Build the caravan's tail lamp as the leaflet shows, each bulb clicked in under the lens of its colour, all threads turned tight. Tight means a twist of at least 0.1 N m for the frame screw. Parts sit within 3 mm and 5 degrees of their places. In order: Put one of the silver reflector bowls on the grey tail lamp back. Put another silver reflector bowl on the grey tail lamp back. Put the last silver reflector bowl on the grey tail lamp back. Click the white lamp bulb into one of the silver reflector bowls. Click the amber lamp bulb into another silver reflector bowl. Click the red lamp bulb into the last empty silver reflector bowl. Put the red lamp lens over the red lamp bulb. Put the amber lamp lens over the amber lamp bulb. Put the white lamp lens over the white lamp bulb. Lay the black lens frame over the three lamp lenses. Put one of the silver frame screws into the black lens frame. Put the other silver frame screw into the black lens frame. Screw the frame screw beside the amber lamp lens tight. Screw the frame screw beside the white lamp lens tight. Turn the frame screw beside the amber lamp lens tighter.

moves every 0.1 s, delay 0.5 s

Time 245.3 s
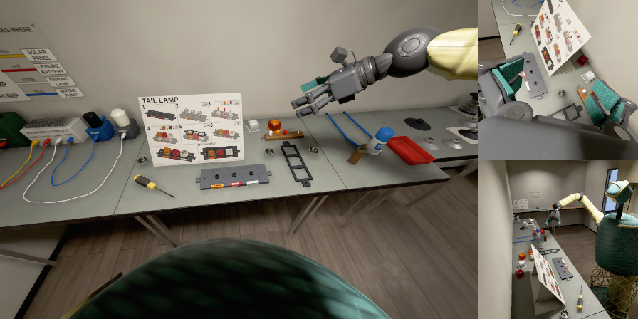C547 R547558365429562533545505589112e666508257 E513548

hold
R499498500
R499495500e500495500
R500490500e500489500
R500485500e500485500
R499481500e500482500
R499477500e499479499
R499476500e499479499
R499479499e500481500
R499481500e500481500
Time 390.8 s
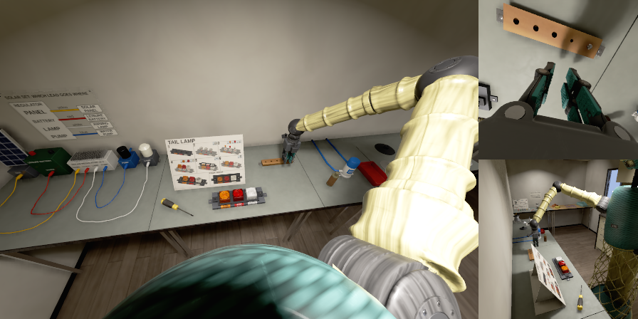C545 R576674425500600500599500515024e631536354 E478546

R499508498
R499505499
hold
R499501500
hold
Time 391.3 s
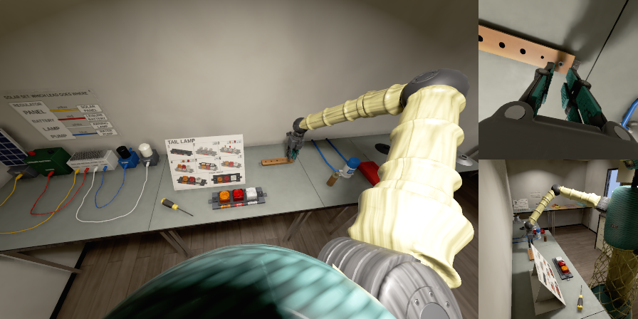C545 R585682436500600500599500515024e629543357 E478546

R499500499
hold
hold
hold
R500503499
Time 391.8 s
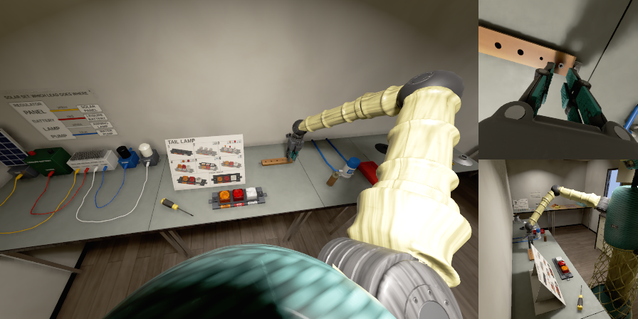C545 R585684437500600500599500515024e628545359 E478546

R499507499
R499508500
R499507501
R500506500
R500504499
hold
R499500499
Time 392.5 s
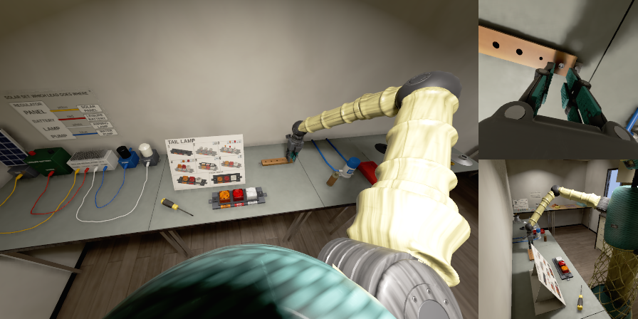C545 R585686436500600500599500515024e627546360 E478546

R499500499500500500483
hold
hold
hold
hold
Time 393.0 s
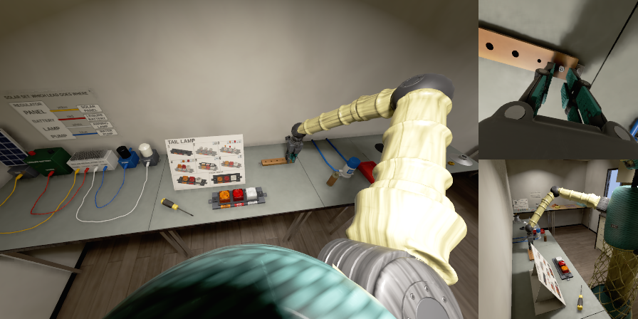C545 R585689437500600500599500515024e626547361 E478546

hold
R497484498
R493470495
R479471486e504482492
R465482476
R457490472
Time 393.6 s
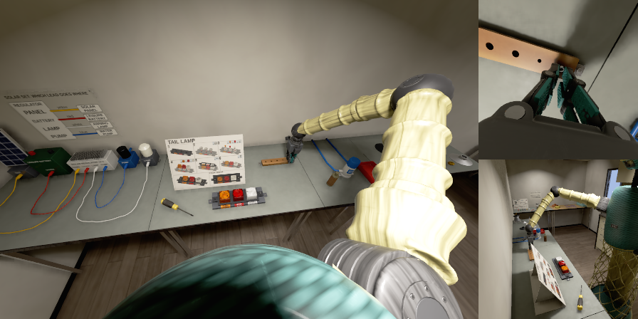C545 R585689437500600500599500515009e626547361 E478546

R454495472
R455496472e480487509
R456497471e481488508
R457497471e478487509
R457497471e475487510
